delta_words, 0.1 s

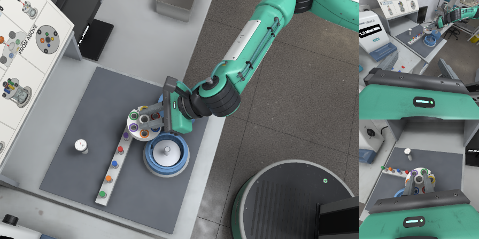R -26 788 297, -77 63 -4, -6 0 100, 24. L 30 641 -185, -25 43 87, 96 0 27, 110. Camera 909, 7 93 35, 100 -7 0

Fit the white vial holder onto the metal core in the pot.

R right 14 near 13 ccw 10 close 6 L right 0 tipaway 0
